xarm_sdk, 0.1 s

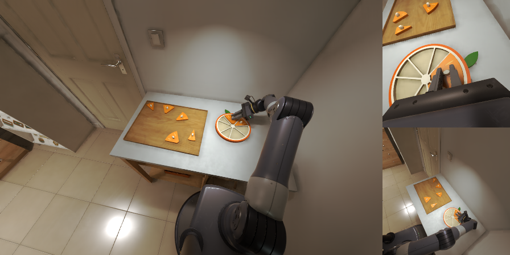R 634 131 40, -20 69 -69, 96 27 0, 19. Base. Camera 9 181 700, 54 22 -81, 38 -92 0
arm.set_servo_cartesian([633.9, 131.1, 39.6, -179.7, -46.2, 105.6])
arm.set_gripper_position(146)
base.move(0.0, 0.0, 0.0)

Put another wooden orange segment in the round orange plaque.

arm.set_servo_cartesian([633.8, 131.1, 36.2, -179.7, -46.2, 105.6])
arm.set_gripper_position(1)
